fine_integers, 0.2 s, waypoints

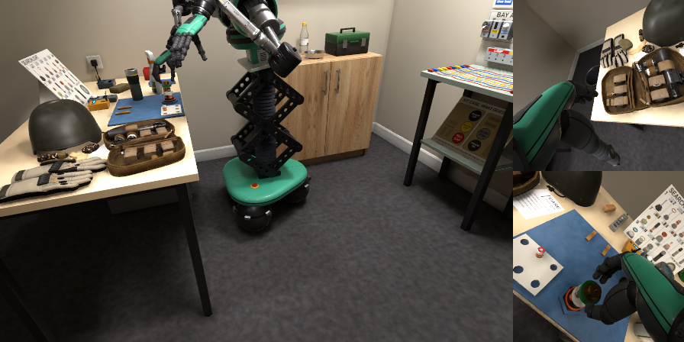R 455 -6 873, -1 1 -100, 98 20 0, 42, tips 15 18 125, 24 75 125, 7 76 125, -10 40 66, -21 39 59. L 346 478 1032, 0 1 -100, -85 -53 -1, 96, tips 15 12 123, 21 -106 124, 4 -106 125, -12 -107 122, -28 -104 102. Base. Camera 388 1541 1207, -19 -84 -51, -97 25 -5
45507,-617,87339,-19819,-24210,-118,4210,1489,1833,12454,2381,7529,12520,656,7558,12535,-984,4016,6592,-2087,3940,5949,34590,47775,103192,-27376,15192,51,9600,1511,1202,12308,2108,-10567,12423,402,-10621,12530,-1249,-10690,12154,-2810,-10438,10221,0,0,0

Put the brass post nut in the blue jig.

45672,-441,87305,-25331,-18537,-106,4236,1450,1763,12449,2349,7578,12589,657,7566,12534,-989,4017,6587,-2142,3944,5892,34604,47801,103169,-27383,15196,45,9600,1511,1202,12308,2108,-10567,12423,402,-10621,12530,-1249,-10690,12154,-2810,-10438,10221,10,2,1
